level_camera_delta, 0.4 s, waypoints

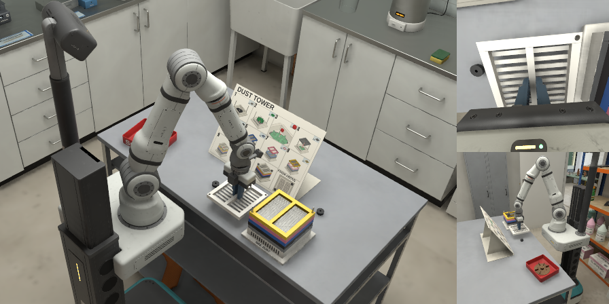R 110 1370 1380, 0 100 0, 73 0 -68, 11. Base. Camera 2283, 4 65 76, 100 -6 0

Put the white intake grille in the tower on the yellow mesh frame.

R520387481500500500496 B500500500
